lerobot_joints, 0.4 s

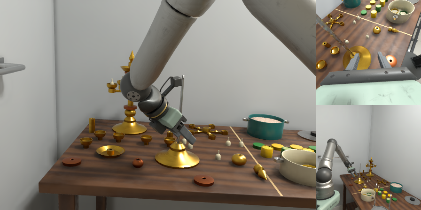R joints -31 43 -25 102 -32 60 -49, 526 -50 102, -13 -72 -68, -98 18 0, 56. Torso joints 480. Base. Camera -4 566 376, 71 -67 -23, -68 -73 5
{"j1.pos": -30.5, "j2.pos": 43.2, "j3.pos": -24.7, "j4.pos": 101.6, "j5.pos": -31.6, "j6.pos": 60.2, "j7.pos": -48.9, "grip.pos": 51, "t1.pos": 480.4, "forward.pos": 0.0, "left.pos": 0.0, "turn_left.pos": 0.0}

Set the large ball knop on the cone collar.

{"j1.pos": -27.9, "j2.pos": 37.7, "j3.pos": -28.7, "j4.pos": 113.5, "j5.pos": -38.1, "j6.pos": 51.0, "j7.pos": -48.3, "grip.pos": 51, "t1.pos": 480.3, "forward.pos": -0.1, "left.pos": 0.0, "turn_left.pos": 0.0}
